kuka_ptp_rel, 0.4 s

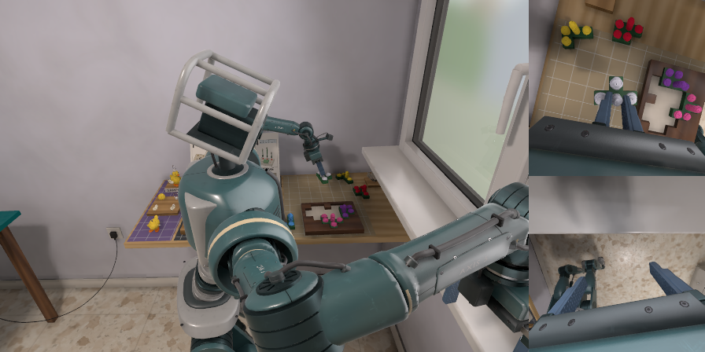R joints 4 121 8 97 123 -97 11, 353 -454 354, 0 0 -100, 0 -100 0, 110. L joints -26 100 13 100 -84 55 2, 454 476 132, 34 -6 -94, -19 -98 -1, 18. Torso joints 376. Base. Camera 7 -697 799, 14 87 -48, 98 -19 -6

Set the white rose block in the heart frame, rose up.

R: PTP_REL {A1 -0.03, A2 0.05, A3 0.05, A4 -0.09, A5 0.05, A6 -0.05, A7 -0.04}
L: PTP_REL {A1 -5.71, A2 1.54, A3 5.22, A4 0.08, A5 15.15, A6 5.47, A7 -44.93}
L: GRIP(12.8)
